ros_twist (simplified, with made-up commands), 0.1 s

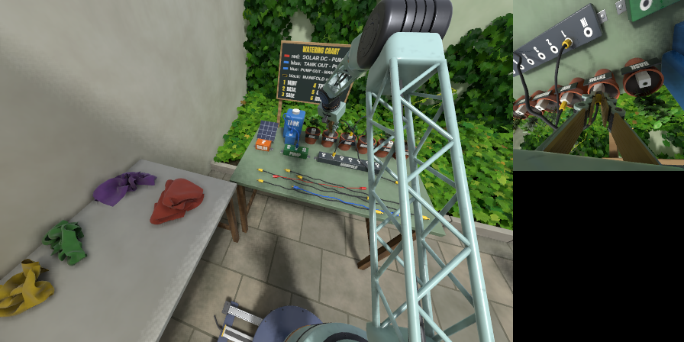R 1125 70 161, 47 -27 -84, 50 87 0, 14. Base. Camera 55 235 782, 65 22 -73, 31 -95 0

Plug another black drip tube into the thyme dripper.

twist: {linear: {x: 0.000, y: 0.000, z: -0.017}, angular: {x: 0.00, y: 0.00, z: 0.00}}
gripper: {position: 0.000}
cmd_vel: {linear: {x: 0.000, y: 0.000}, angular: {z: 0.00}}
